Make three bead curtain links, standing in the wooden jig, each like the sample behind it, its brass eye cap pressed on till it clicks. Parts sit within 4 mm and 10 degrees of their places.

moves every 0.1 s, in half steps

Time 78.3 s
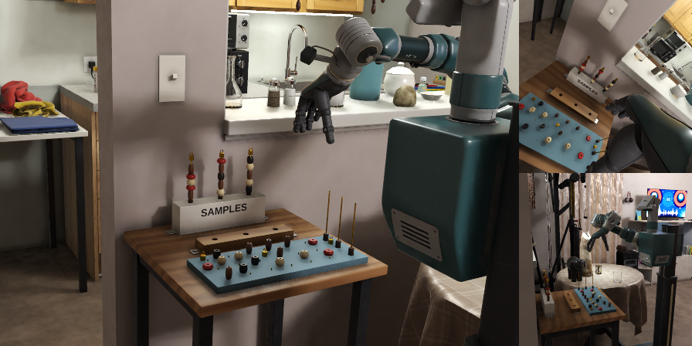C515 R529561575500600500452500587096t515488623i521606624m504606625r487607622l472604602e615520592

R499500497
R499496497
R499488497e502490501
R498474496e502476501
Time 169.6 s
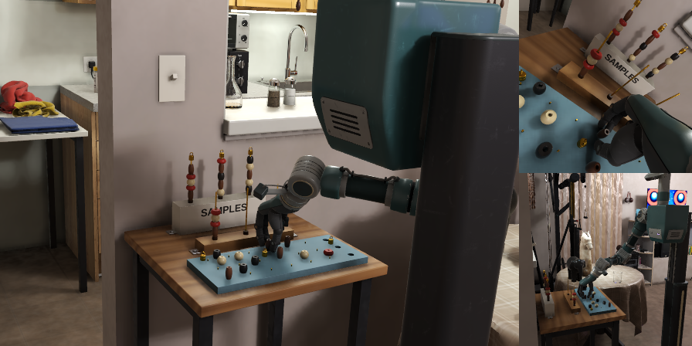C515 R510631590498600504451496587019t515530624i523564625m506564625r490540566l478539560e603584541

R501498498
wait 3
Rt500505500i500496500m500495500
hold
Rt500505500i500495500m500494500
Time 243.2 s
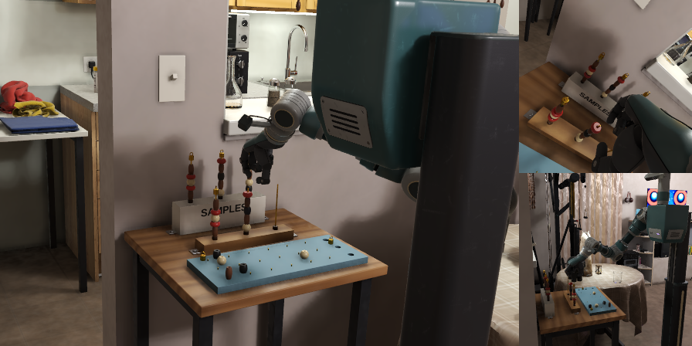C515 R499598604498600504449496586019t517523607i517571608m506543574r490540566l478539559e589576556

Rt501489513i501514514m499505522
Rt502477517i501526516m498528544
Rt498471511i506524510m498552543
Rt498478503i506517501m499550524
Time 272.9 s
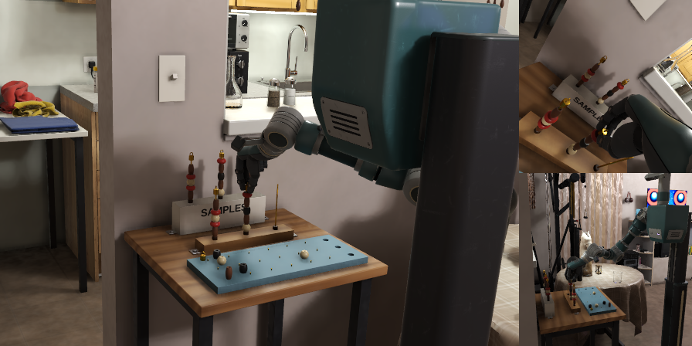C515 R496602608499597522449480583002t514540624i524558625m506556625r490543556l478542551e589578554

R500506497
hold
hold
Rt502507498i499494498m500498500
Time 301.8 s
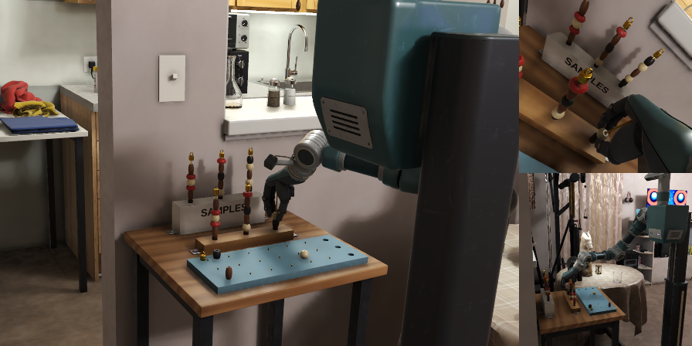C515 R514623619498600504449496586014t516533624i524562624m507562625r490541560l479540554e599577553

Rt500499500i500501500m500501500
Rt500499500i500502500m500502500
Rt500498500i500503500m500502500
Rt500498500i500503500m500502500
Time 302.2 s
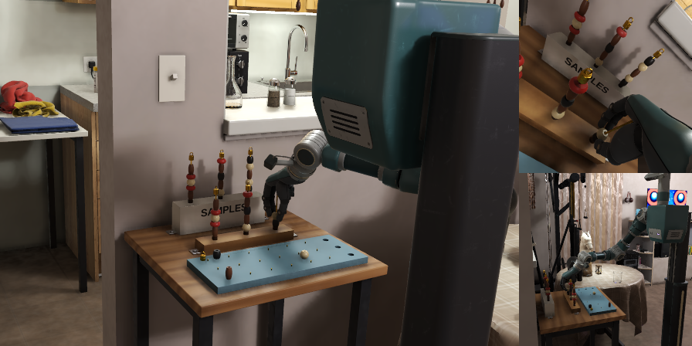C515 R514623619498600504449496586018t515531624i524564624m507564625r490541560l479540554e599577553

Rt500496500i500503500m500504500
Rt500496500i500502501r500500502l500500502
Ri500502501
Rt500498500
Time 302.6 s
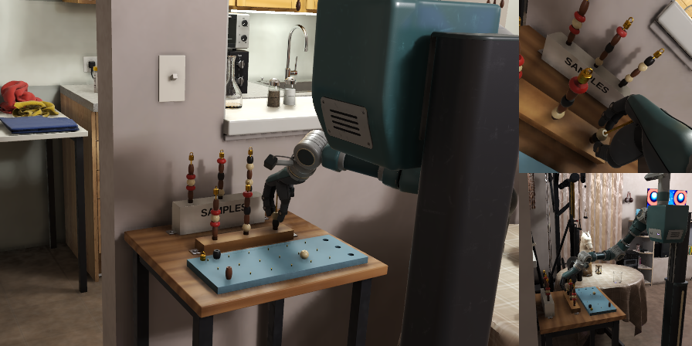C515 R514623619498600504449496586026t515527624i524567625m507568625r490541561l479540556e599577553

Ri500501500r500500502l500500502
hold
R500494497r500500502l500500502
R500476497r500500502
R500450497l500500501
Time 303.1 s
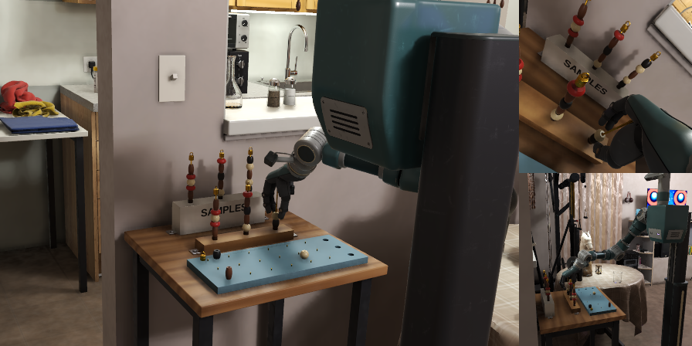C515 R514619619498600504449496586027t515526624i524568625m507568625r490541564l478540558e599577553

R500422497r500499501e507478525
R501402496r500499501l500499501
R504406488r500499501
R509426477
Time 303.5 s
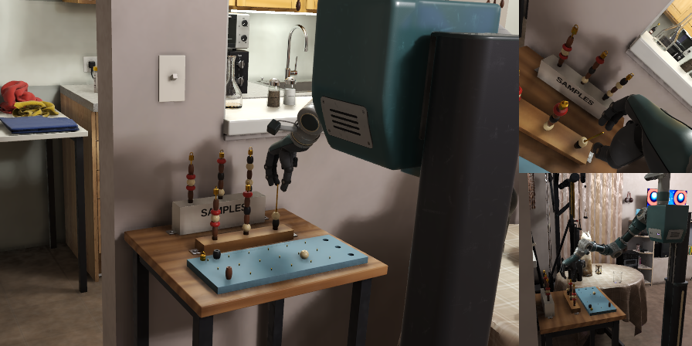C515 R515601618498600504449495586027t515526624i524568625m507568625r490540566l478539559e601572558

R517458463l501500500
R519486452
R502510438
R482524428500502500500
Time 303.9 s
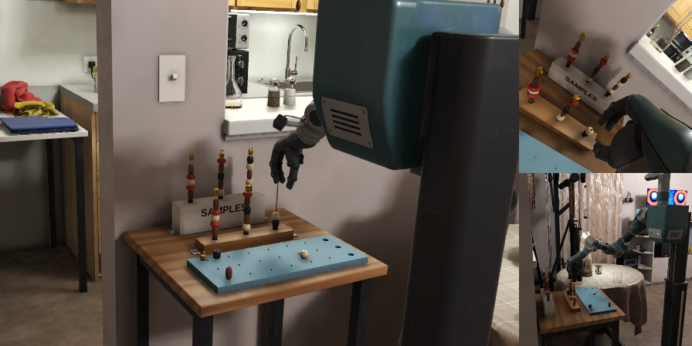C515 R517599607497600504450495586027t515526624i524568625m507568625r490540566l479539559e606573555

R464532416
R453534408
R451536404
R451536404e467530464
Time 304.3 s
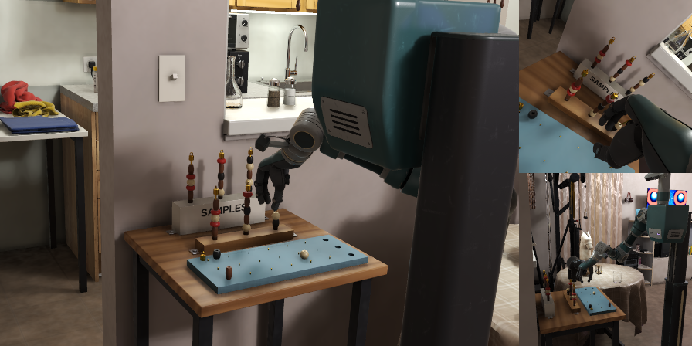C515 R507606588497600504450495587027t515526624i524568625m507568625r490540566l479539559e601581547

R451536404e465528463
R451534404498500499500e461528458
R451534404e459526454
R452536405e460524452
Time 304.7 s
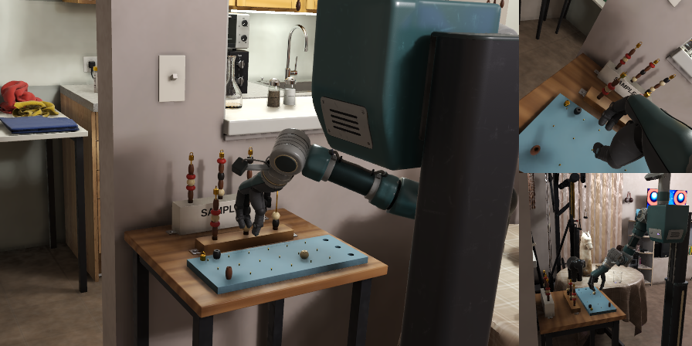C515 R497613567498600504450496587027t515526624i524568625m507568625r490540566l479539559e592587537

R452536405e461522451
R456536410e463520452
R465534431e472514463
R478528455
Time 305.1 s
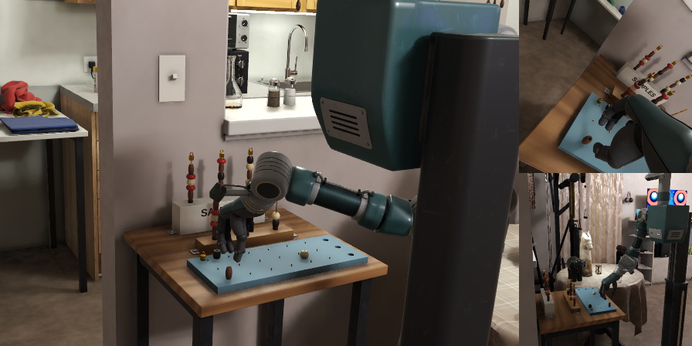C515 R489621551498600504450496587027t515526624i524568625m507568625r490540566l479539559e585591528

R489516477
hold
hold
hold
hold
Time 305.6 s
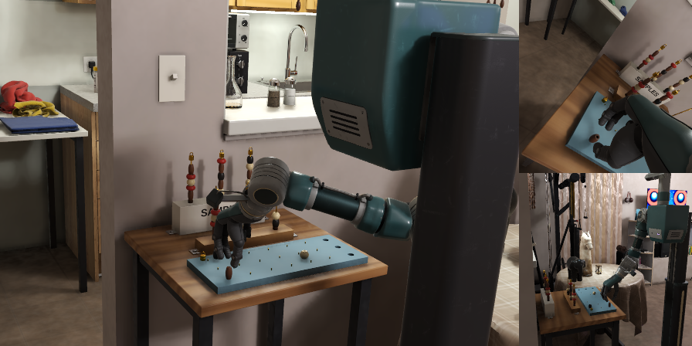C515 R488622549498600503450496587027t515526624i524568625m507568625r490540566l479539559e584592526

R501512498t500503500i500498500m500497500
R501524498t500502500i500499500m500499500
R501530498t500506499i499498500m500497499r500501498l500500498
R501528498t500499500i500499500m500499500r500500501l500500501
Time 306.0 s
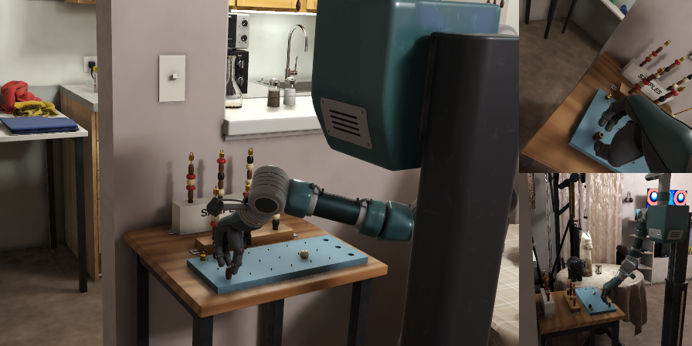C515 R488627549498600503450496587021t515530624i523566625m507565625r490540565l479539558e585592525

R501524498t500503500i500498500m500498500r499500500l501500500
R500518497t500500501r500500501l500500501
R498510499t500502500
Rt500499500i500499500
